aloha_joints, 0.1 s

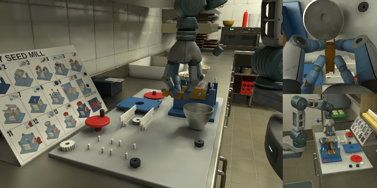R joints 51 -80 0 115 -1 64 -12, 438 23 993, 0 1 -100, 75 66 1, 31, tips 0 -24 156, 25 0 157, 0 26 157, -24 0 157. Torso joints 572. Base. Camera 308 717 1199, 35 -89 -30, -93 -37 1
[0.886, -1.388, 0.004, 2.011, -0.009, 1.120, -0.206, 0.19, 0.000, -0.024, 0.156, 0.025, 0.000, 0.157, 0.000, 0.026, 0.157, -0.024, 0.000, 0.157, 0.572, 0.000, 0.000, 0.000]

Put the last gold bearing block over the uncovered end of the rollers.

[0.962, -1.329, -0.048, 2.001, -0.001, 1.191, -0.357, 0.10, 0.000, -0.011, 0.150, 0.003, 0.000, 0.146, 0.000, 0.004, 0.146, -0.003, 0.000, 0.146, 0.572, 0.000, 0.000, 0.000]
